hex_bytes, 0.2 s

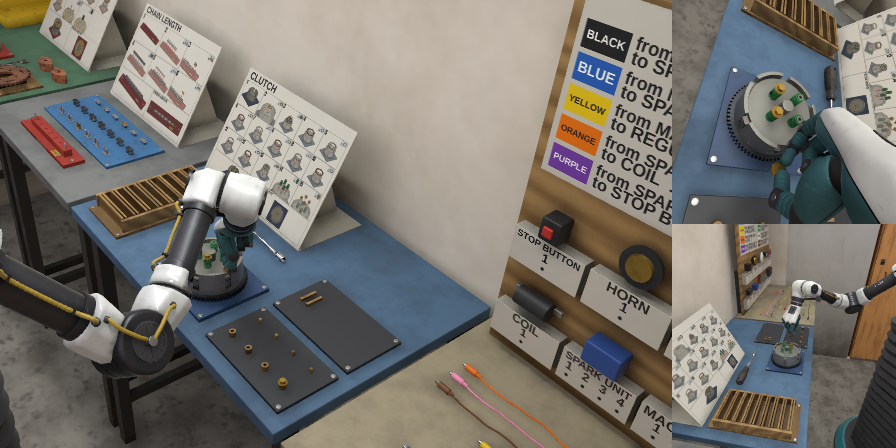R -148 880 1106, 5 99 -15, -30 15 94, 0, tips 18 35 107, 19 55 108, 6 45 62, -10 42 56, -22 42 51. Base. Camera 1852, 4 57 82, 100 -7 0

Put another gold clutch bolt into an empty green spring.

7DB9827BA80177D48CFFF800800800800800800800800800800800800800800800800800800
